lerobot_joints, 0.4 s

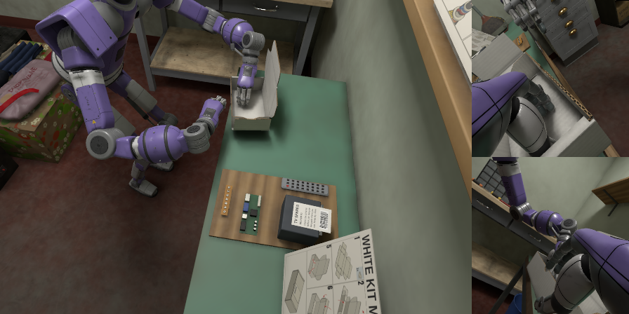R joints 62 37 -26 93 115 -77 -71, 466 -77 853, -5 60 -80, -7 79 61, 46, tips 15 16 125, 21 77 126, 4 78 125, -12 78 122. L joints 68 39 -36 99 78 -76 -43, 501 125 778, 1 -2 -100, -21 98 -2, 50, tips 17 -15 125, 21 -80 126, 4 -80 126, -13 -81 121. Torso joints 341. Base. Camera 792 -788 1674, -18 56 -81, 93 37 5
{"right_j1.pos": 62.0, "right_j2.pos": 37.0, "right_j3.pos": -26.4, "right_j4.pos": 93.1, "right_j5.pos": 115.0, "right_j6.pos": -76.8, "right_j7.pos": -70.6, "right_grip.pos": 48, "right_thumb_x.pos": 15.1, "right_thumb_y.pos": 16.1, "right_thumb_z.pos": 124.6, "right_index_x.pos": 20.7, "right_index_y.pos": 77.1, "right_index_z.pos": 125.7, "right_middle_x.pos": 4.0, "right_middle_y.pos": 78.0, "right_middle_z.pos": 125.1, "right_ring_x.pos": -12.1, "right_ring_y.pos": 78.1, "right_ring_z.pos": 121.6, "left_j1.pos": 68.1, "left_j2.pos": 39.3, "left_j3.pos": -36.3, "left_j4.pos": 98.6, "left_j5.pos": 77.9, "left_j6.pos": -76.4, "left_j7.pos": -43.3, "left_grip.pos": 52, "left_thumb_x.pos": 16.6, "left_thumb_y.pos": -15.4, "left_thumb_z.pos": 124.5, "left_index_x.pos": 21.0, "left_index_y.pos": -80.3, "left_index_z.pos": 125.6, "left_middle_x.pos": 3.9, "left_middle_y.pos": -79.9, "left_middle_z.pos": 125.6, "left_ring_x.pos": -12.5, "left_ring_y.pos": -80.9, "left_ring_z.pos": 121.4, "t1.pos": 340.8, "forward.pos": 0.0, "left.pos": 0.0, "turn_left.pos": 0.0}

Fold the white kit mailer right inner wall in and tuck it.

{"right_j1.pos": 66.5, "right_j2.pos": 34.8, "right_j3.pos": -24.5, "right_j4.pos": 74.1, "right_j5.pos": 121.4, "right_j6.pos": -90.5, "right_j7.pos": -83.2, "right_grip.pos": 48, "right_thumb_x.pos": 15.2, "right_thumb_y.pos": 16.1, "right_thumb_z.pos": 124.6, "right_index_x.pos": 20.6, "right_index_y.pos": 77.3, "right_index_z.pos": 125.7, "right_middle_x.pos": 3.3, "right_middle_y.pos": 77.7, "right_middle_z.pos": 125.3, "right_ring_x.pos": -12.3, "right_ring_y.pos": 78.5, "right_ring_z.pos": 121.8, "left_j1.pos": 66.6, "left_j2.pos": 39.5, "left_j3.pos": -36.0, "left_j4.pos": 97.8, "left_j5.pos": 78.4, "left_j6.pos": -75.2, "left_j7.pos": -45.2, "left_grip.pos": 64, "left_thumb_x.pos": 14.0, "left_thumb_y.pos": -4.1, "left_thumb_z.pos": 124.5, "left_index_x.pos": 21.0, "left_index_y.pos": -80.2, "left_index_z.pos": 125.7, "left_middle_x.pos": 3.8, "left_middle_y.pos": -80.1, "left_middle_z.pos": 125.7, "left_ring_x.pos": -12.5, "left_ring_y.pos": -80.2, "left_ring_z.pos": 121.7, "t1.pos": 340.5, "forward.pos": 0.1, "left.pos": 0.0, "turn_left.pos": 0.0}
